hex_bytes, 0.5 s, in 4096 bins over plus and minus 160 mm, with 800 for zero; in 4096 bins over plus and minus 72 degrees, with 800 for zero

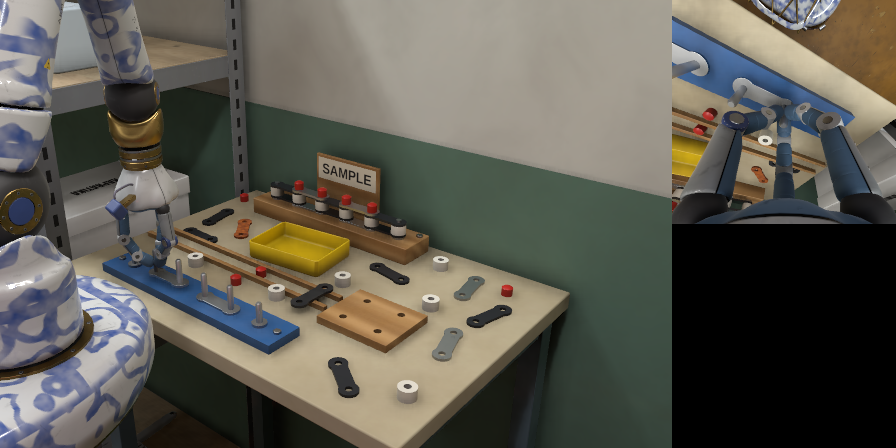R -273 491 994, 3 100 0, -74 2 67, 2, tips 0 -9 145, 8 4 146, -8 5 146. Base. Camera 536, 0 40 92, 100 0 0

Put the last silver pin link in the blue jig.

7FA802826800800800F1C8006F28939518B88E969B8CA8FD800800800
